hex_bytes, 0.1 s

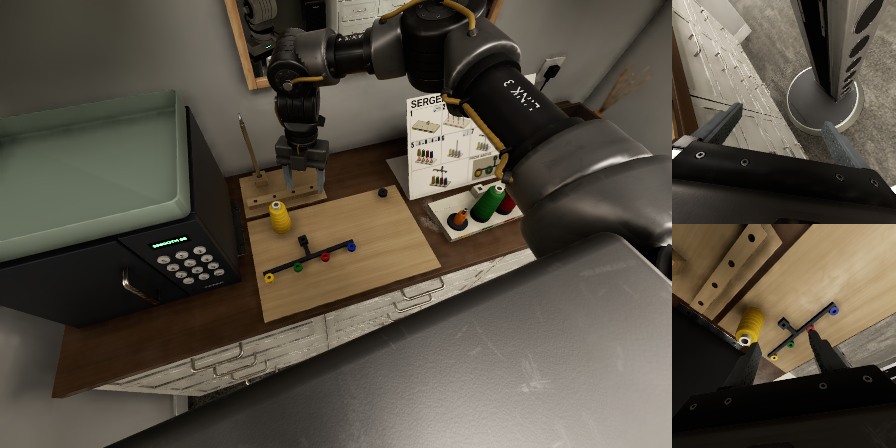R -76 533 456, -3 98 -18, 99 0 -17, 67. L -214 712 -78, 65 75 17, -39 51 -77, 110. Base. Head -22 57. Camera 1621, 0 84 54, 100 0 0

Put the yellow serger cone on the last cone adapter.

7DD71885D80080080064F7FE8037FE800800800000800800800800800
